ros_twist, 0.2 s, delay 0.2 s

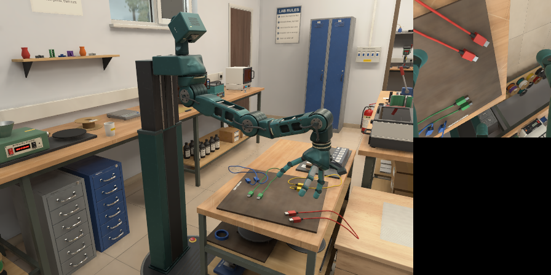R 608 -189 117, -38 -35 -86, -63 -58 52, 148, tips 0 -84 153, 73 42 153, -73 42 153. Base. Camera 760 -1140 593, -45 84 -30, 88 47 -2

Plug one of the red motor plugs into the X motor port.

twist: {linear: {x: 0.001, y: 0.000, z: -0.078}, angular: {x: 0.00, y: 0.00, z: 0.00}}
gripper: {position: 0.148}
thumb: {thumb_x: 0.000, thumb_y: 0.000, thumb_z: 0.000}
index: {index_x: 0.000, index_y: 0.000, index_z: 0.000}
middle: {middle_x: 0.000, middle_y: 0.000, middle_z: 0.000}
cmd_vel: {linear: {x: 0.000, y: 0.000}, angular: {z: 0.00}}
